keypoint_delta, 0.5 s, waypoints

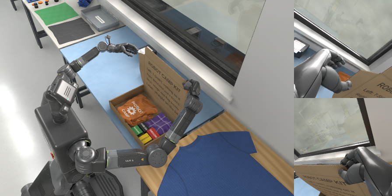R 217 976 1011, -48 43 76, 82 -9 57, 0, tips 16 42 122, 21 55 123, 3 53 125, -12 52 122, -28 54 109. L -85 1078 1423, 81 26 -53, -55 0 -84, 50, tips 15 -15 125, 21 -79 125, 4 -80 126, -13 -80 122, -27 -82 109. Base. Camera 1385, 0 74 68, 100 -1 0

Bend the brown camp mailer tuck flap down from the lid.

R481504485523498518521487516t503525487i499489495m501490495r500497498l500501499 L500500500503500504498500496t500500500i500500500r500500500l500500500 B500500500
